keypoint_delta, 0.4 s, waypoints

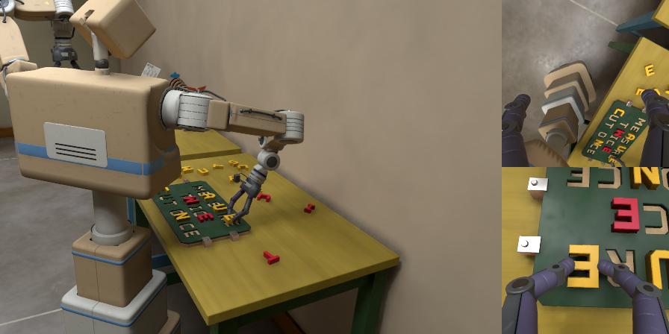R -29 675 1274, -50 83 -26, -46 0 89, 24, tips 0 -20 145, 0 21 146. L -681 298 1541, 0 100 0, 58 0 82, 126, tips 0 75 146, 0 -74 147. Base. Camera 701, 2 36 93, 100 -5 0

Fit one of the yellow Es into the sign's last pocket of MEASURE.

R500504497495501514509501488t500512495i500482494 L500500500 B500500500
